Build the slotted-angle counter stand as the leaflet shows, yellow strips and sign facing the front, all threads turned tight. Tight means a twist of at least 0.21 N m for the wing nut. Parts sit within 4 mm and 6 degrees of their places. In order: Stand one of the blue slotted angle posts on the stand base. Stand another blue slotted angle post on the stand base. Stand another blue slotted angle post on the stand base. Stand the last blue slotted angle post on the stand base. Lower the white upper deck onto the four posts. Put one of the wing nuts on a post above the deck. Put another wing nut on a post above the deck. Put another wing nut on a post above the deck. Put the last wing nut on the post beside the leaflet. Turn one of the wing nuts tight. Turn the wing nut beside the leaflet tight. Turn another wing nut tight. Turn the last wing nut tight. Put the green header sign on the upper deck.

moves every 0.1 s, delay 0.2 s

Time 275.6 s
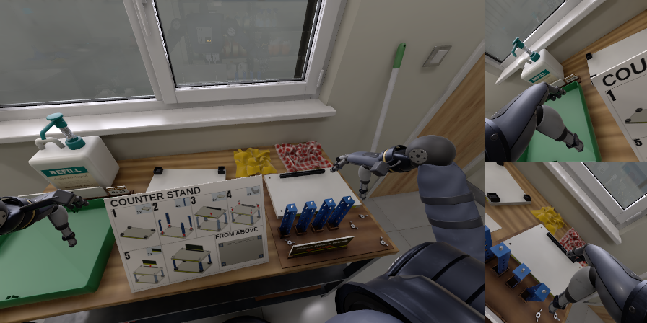C543 R581609345500600500463500593096t515488623i521606624m504606625r487607622l472604602e609608262 L389609312500600500537500407096t515512623i521394624m504394625r487393622l472396602e385611229 E478543

hold
R500498500 L500498500
R500492500e500492500 L500492500e500492500
R500484500e500483500 L500484500e500483499
R500477500e500478501 L500477500e500478500
R500473499e501476503 L500473499e499477503
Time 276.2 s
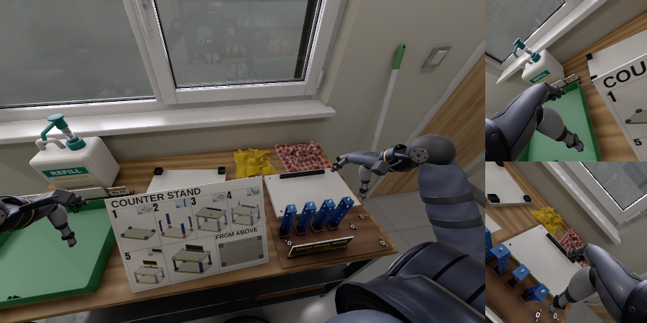C543 R581609344500600500463500593096t515488623i521606624m504606625r487607622l472604602e609609262 L389609312500600500537500407096t515512623i521394624m504394625r487393622l472396602e384612229 E478543

R500475500e501477502 L500475500e499478502
R500478500e501478501 L500478500e500479501
R500480500e500480500 L500481500e500480500
R500480500e500480500 L500480500e500480500
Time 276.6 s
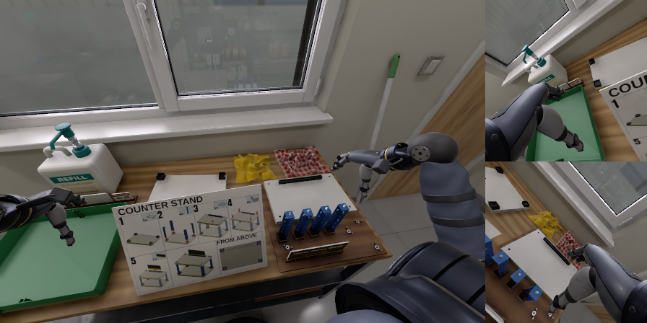C543 R581607345500600500463500593096t515488623i521606624m504606625r487607622l472604602e609608263 L389607312500600500537500407096t515512623i521394624m504394625r487393622l472396602e384611230 E478543

R500480500e500480500 L500480500e500479500
R500480500e499480499 L500480500e500480500
R500483500e499481498 L500483500e501481498
R500489500e498485496 L500489500e502485496
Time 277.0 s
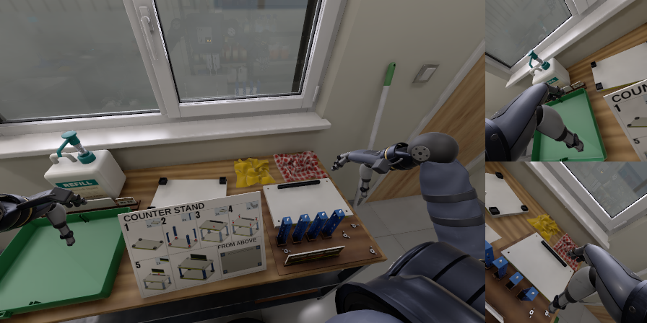C543 R581607345500600500463500593096t515488623i521606624m504606625r487607622l472604602e609608263 L389607312500600500537500407096t515512623i521394624m504394625r487393622l472396602e384611230 E478543

hold
hold
L500500500
hold
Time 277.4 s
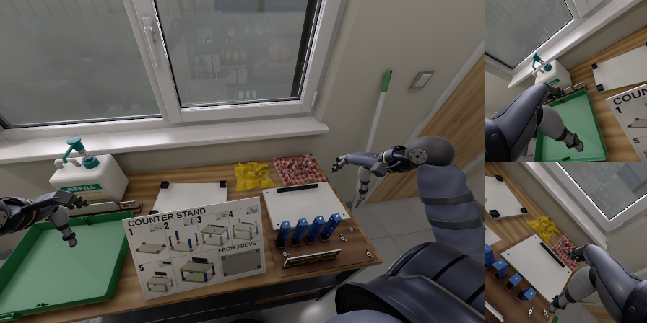C543 R581609345500600500463500593096t515488623i521606624m504606625r487607622l472604602e609608262 L389609312500600500537500407096t515512623i521394624m504394625r487393622l472396602e385611229 E478543

hold
B500500499
B500500493
B500500483
B499500472
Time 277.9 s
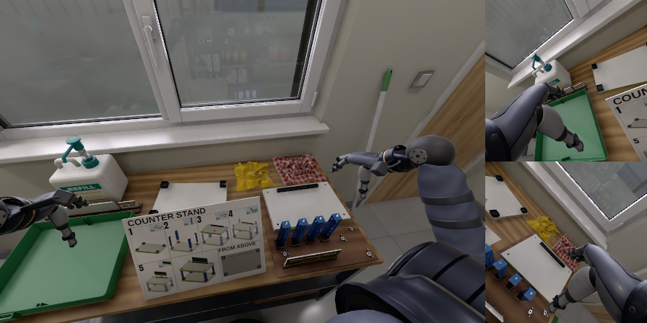C543 R581609345500600500463500593096t515488623i521606624m504606625r487607622l472604602e609608262 L389609312500600500537500407096t515512623i521394624m504394625r487393622l472396602e385611229 E478543

R502500499 B499500462
L502499500 B499500453
B499500445
L501500501 B499500438
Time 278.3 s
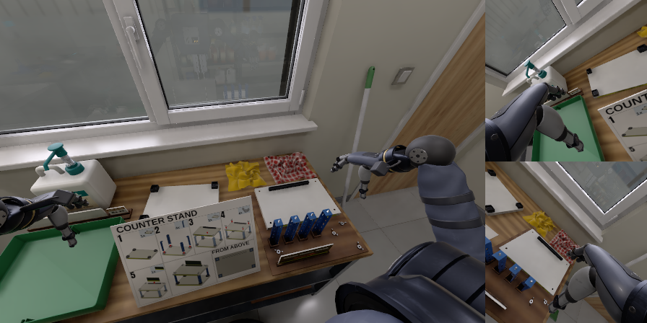C543 R581609344500600500463500593096t515488623i521606624m504606625r487607622l472604602e609608262 L389609312500600500537500407096t515512623i521394624m504394625r487393622l472396602e385611229 E478543

B499500432
R501500500 B498500427
B498500423
L501499500 B499500420
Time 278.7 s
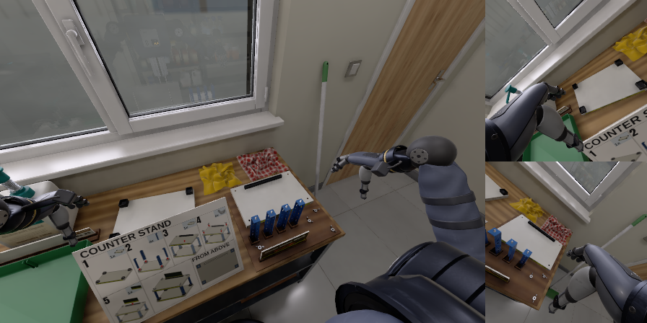C543 R582609344500600500463500593096t515488623i521606624m504606625r487607622l472604602e609608262 L390609313500600500537500407096t515512623i521394624m504394625r487393622l472396602e385611229 E478543

B499500418
R500500500 B498500418
B498500420
B498500422
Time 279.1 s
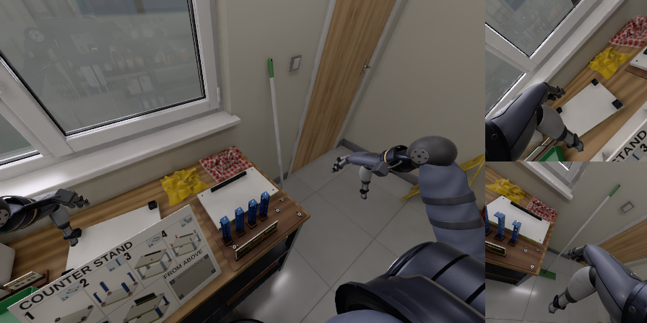C543 R582609344500600500463500593096t515488623i521606624m504606625r487607622l472604602e610608258 L390609313500600500537500407096t515512623i521394624m504394625r487393622l472396602e385611233 E478543

B499500425
B499500430
B499500437
L499500499 B498500444
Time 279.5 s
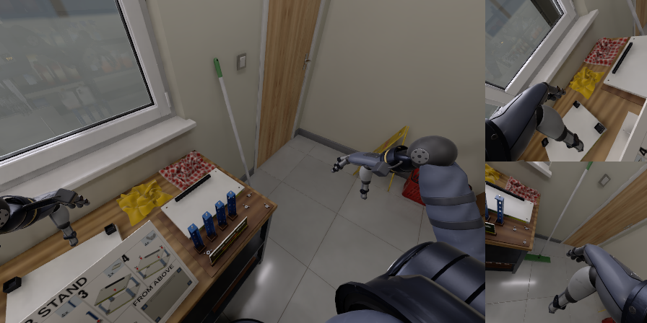C543 R582609344500600500463500593096t515488623i521606624m504606625r487607622l472604602e609608262 L390609313500600500537500407096t515512623i521394624m504394625r487393622l472396602e385611229 E478543

R499499499 B499500452
R499499499 B499500461
B499500471
R498500501 L498501500 B499500481
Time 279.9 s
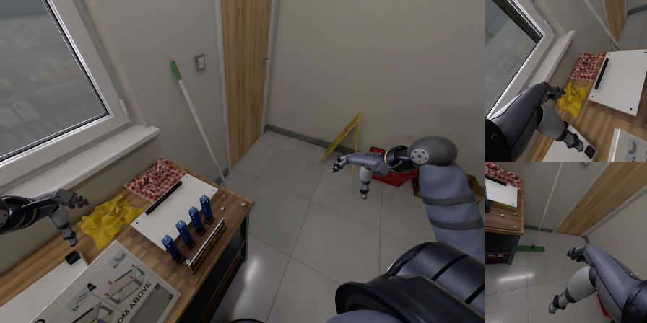C543 R582609344500600500463500593096t515488623i521606624m504606625r487607622l472604602e609608261 L390609313500600500537500407096t515512623i521394624m504394625r487393622l472396602e385611229 E478543

B500500490
L499500499
R499499501
hold
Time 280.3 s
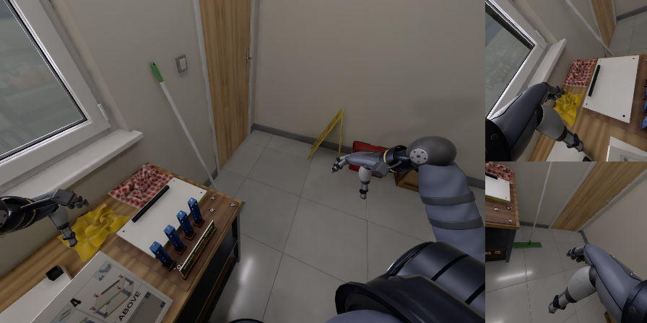C543 R581609344500600500463500593096t515488623i521606624m504606625r487607622l472604602e609608262 L389609312500600500537500407096t515512623i521394624m504394625r487393622l472396602e385611229 E478543

R500500500
hold
hold
hold
E511502
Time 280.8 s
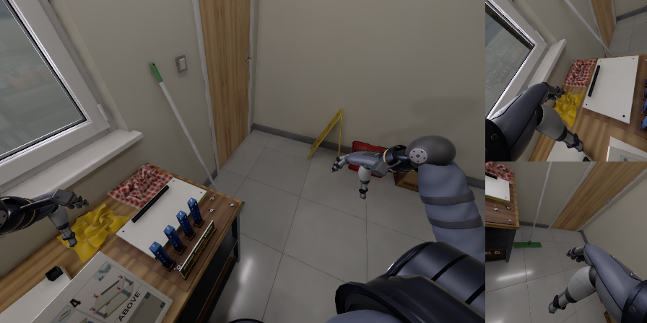C543 R581609345500600500463500593096t515488623i521606624m504606625r487607622l472604602e609608262 L389609312500600500537500407096t515512623i521394624m504394625r487393622l472396602e385611229 E478543

E535506
E568513
E601519
E626524
E640526
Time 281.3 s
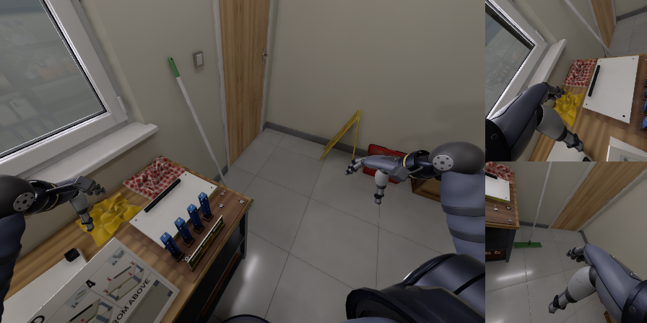C544 R599608329500600500479500598096t515488623i521606624m504606625r487607622l472604602e613607243 L405608330500600500521500402096t515512623i521394624m504394625r487393622l472396602e386610248 E487545

E640526
E626523
E599518
E563511
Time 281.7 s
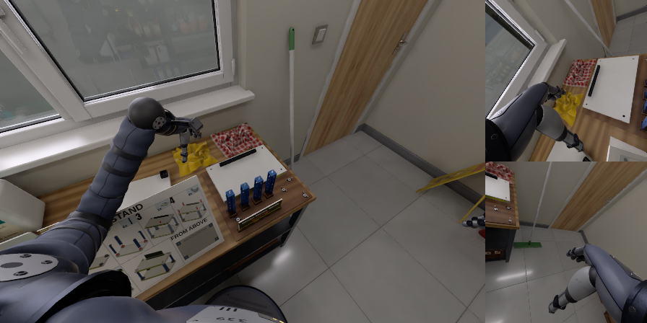C551 R637606258500600500536500593096t515488623i521606624m504606625r487607622l472604602e600605178 L474606365500600500464500407096t515512623i521394624m504394625r487393622l472396602e414608307 E521551

hold
hold
hold
hold
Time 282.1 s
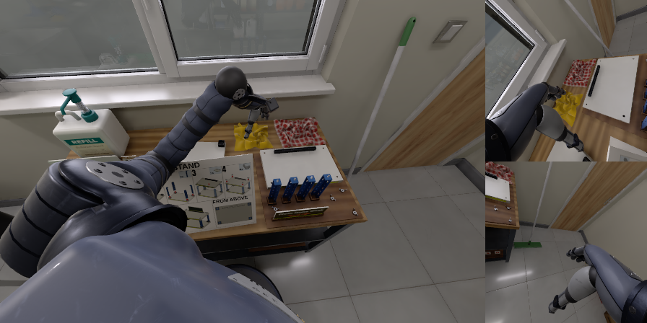C553 R638605220500600500560500580096t515488623i521606624m504606625r487607622l472604602e582604153 L511605367500600500440500420096t515512623i521394624m504394625r487393622l472396602e437607327 E536554

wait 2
L503500494500503500500t500498501i500502501m500502500r500503500l500502501
L506500487500507500500t500490501i500510501m500511500r500511500l500508504
L512501476500513500500t500489501i500511501m500512500r500512500l500508504
L517503466500518500500t500487500i500513500m500512500r500512500
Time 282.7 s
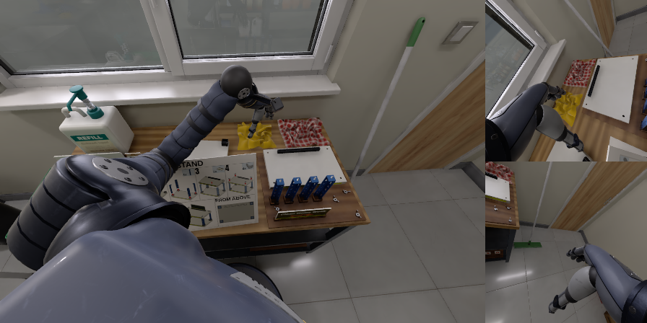C554 R638605218500600500561500579096t515488623i521606624m504606625r487607622l472604602e581604152 L514605365500600500437500423096t515511623i521395625m504395625r487395622l472397603e439608328 E537554

L521509460500523500500t500488500i500511500m500512500r500512500l501505503
L522517457500526500500t500487500i500512500m500512500r500512500l501512503
L521527459500527500500t500486500i500512500m500512500r500512500l501517503
L519535462499527500500t500488500i500511500m500512500r500512500l500512501
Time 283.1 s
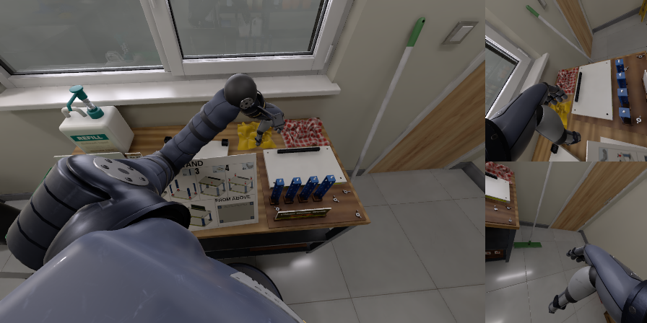C554 R638605218500600500561500579096t515488623i521606624m504606625r487607622l472604602e581604152 L520607352500600500420500440072t515497624i521410625m504409625r488409622l472404607e440609326 E537554

L516536468499525499500t500495500i500502500m500501500r500505500
L513532473500521499500t501483497i500508499m500504499r500505500l499503499
L509524481500515500500t500498500i500503500m500503500
L506515488500509500500t501489498i500509499m500507499
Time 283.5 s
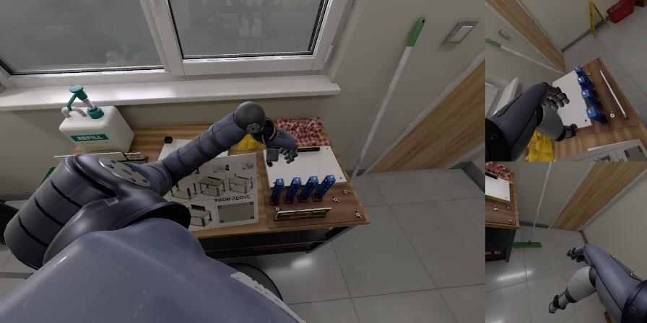C554 R638605218500600500561500579096t515488623i521606624m504606625r487607622l472604602e581604152 L528621336500600500403500475045t515483624i521423626m504422625r488423622l473420609e438614321 E537554

L503507495499504499500t499506501i500499500m500502500
Li500499500m500501500
L499500500500500500500
hold
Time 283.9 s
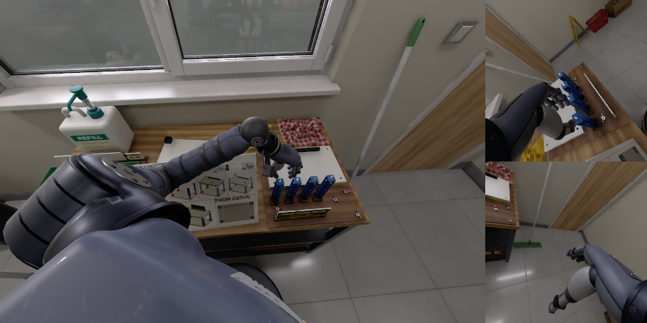C554 R638605218500600500561500579096t515488623i521606624m504606625r487607622l472604602e581604152 L531628330500600500400500491032t516474623i521429625m504426625r488425622l472423609e437615318 E537554

L500500500
L500503500
L500507500
L500514500
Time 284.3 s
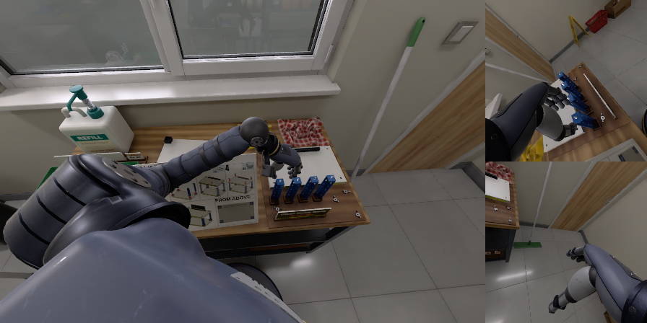C554 R638605218500600500561500579096t515488623i521606624m504606625r487607622l472604602e581604152 L531628330500600500400500491040t515480624i521426625m504426625r488425622l472423609e437615318 E537554

L499518501
L499519500
L500518500
L500513500
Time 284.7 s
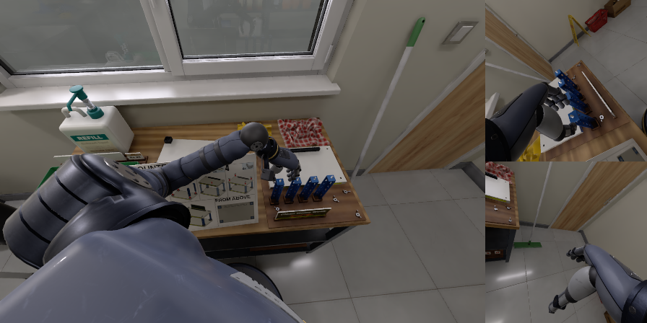C554 R638605218500600500561500579096t515488623i521606624m504606625r487607622l472604602e581604152 L531633330500600500400500491040t515481624i521426625m504426625r488425622l472423609e435616316 E537554

L500507500
L500503500
hold
hold
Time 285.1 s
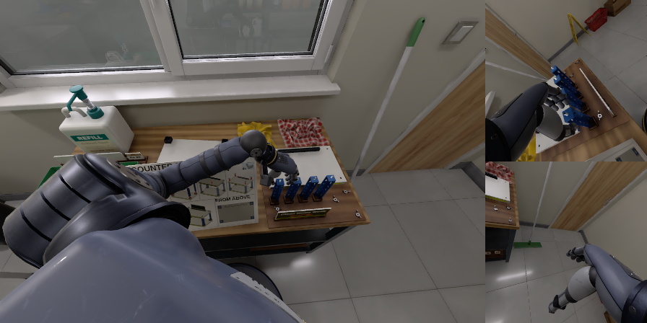C554 R638605218500600500561500579096t515488623i521606624m504606625r487607622l472604602e581604152 L531639330500600500400500491040t515481624i521426625m504426625r488425622l472423609e434617314 E537554

Lt500496500i500504500m500504500r500504500l500504500
Lr500505500
Lt500496500i500504500m500504500r500505500l500505500
Lt500496500i500504500m500504500r500505500l500505500
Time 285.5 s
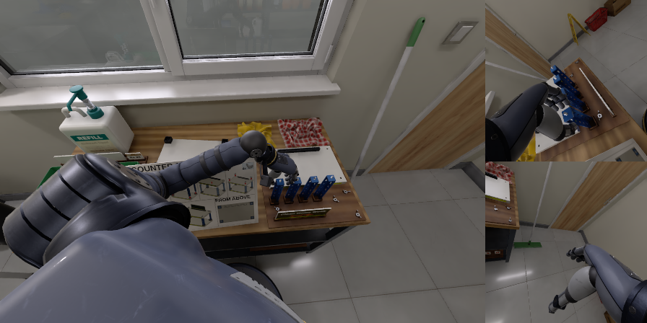C554 R638605218500600500561500579096t515488623i521606624m504606625r487607622l472604602e581604152 L531639330500600500400500491036t515479624i521428625m504428625r488427622l472425609e434617314 E537554

Li500504500m500504500r500505500l500505500
Lt500497500i500504500m500504500r500505500l500505500
Lt500497500i500504500m500504500r500505500l501505500
Lt500497500i500504500m500504500r500505500l501506500
